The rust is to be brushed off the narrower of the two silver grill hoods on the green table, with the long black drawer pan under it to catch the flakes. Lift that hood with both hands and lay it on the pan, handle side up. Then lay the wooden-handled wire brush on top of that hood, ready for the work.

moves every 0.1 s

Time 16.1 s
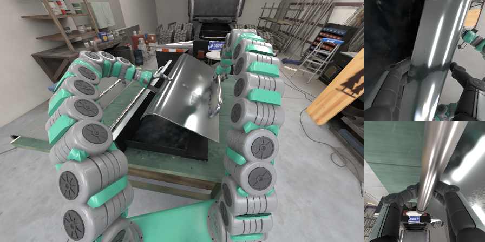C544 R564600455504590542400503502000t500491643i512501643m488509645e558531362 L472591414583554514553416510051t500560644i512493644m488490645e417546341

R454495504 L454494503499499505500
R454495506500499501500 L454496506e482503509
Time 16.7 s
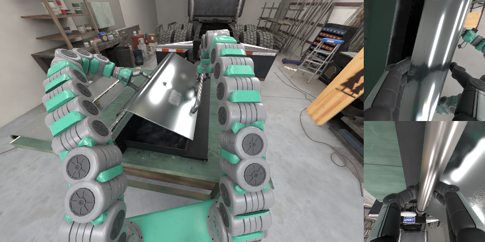C544 R534601460502591542400501501000t500491643i512501644m488509645e540534367 L443590419582555514554417510051t500560644i512493644m488490645e402550347

R456500508500500501500 L455502508499499504500e471512512
R458507507500500502500 L457505508499499505500e472515511
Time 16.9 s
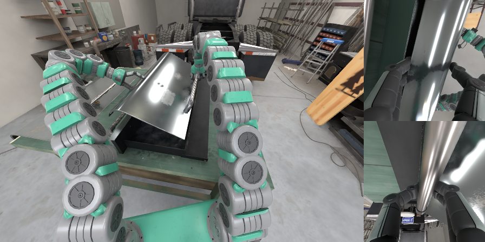C544 R525603462501591542400501502000t500491643i512501644m488509645e534536369 L433591420582555515555417510051t500559644i512493644m488490645e395553350

R464511506501500502500 L463508507499499506500e474514509
R468514505501500503500 L468512506499499506500e477514507
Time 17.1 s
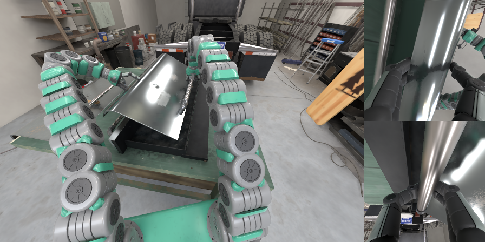C544 R517607463500590543400499502000t500491643i512501644m488509645e529539371 L426593422581557515556418510051t500559644i512493644m488490645e389557352

R473514504 L473512504499499506500e480512504
R478515503501499502500 L478514503499499506500e483511503
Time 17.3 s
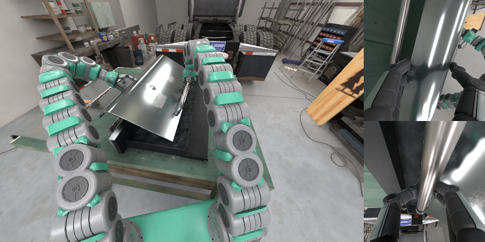C544 R512611464499590543400498502000t500491643i512501644m488509645e526542372 L421597423580558515557419510051t500559644i512493644m488490645e384561353

R482515502501499502500 L482513502e487508501
R487515501500500502500 L487513502499499505500e491505500
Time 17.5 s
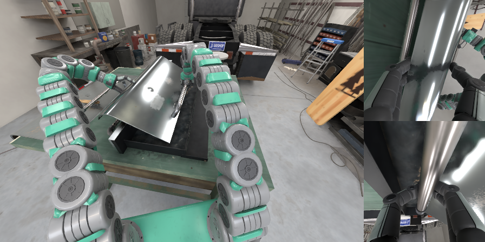C544 R508615465497590543400496501000t500491643i512501644m488509645e524544373 L417600423580559515558419509051t500559644i512493644m488490645e380563353

R492515500 L492513501
R497514499 L496513500499499505500
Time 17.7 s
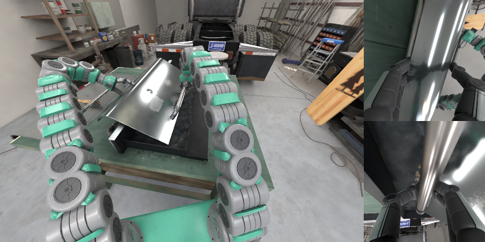C544 R506620465497590543400496501000t500491643i512501643m488509645e522546374 L416603424579559515558419509050t500559644i512493644m488490645e378565353

R500510499 L498510500498499506500
R501506498 L498508500
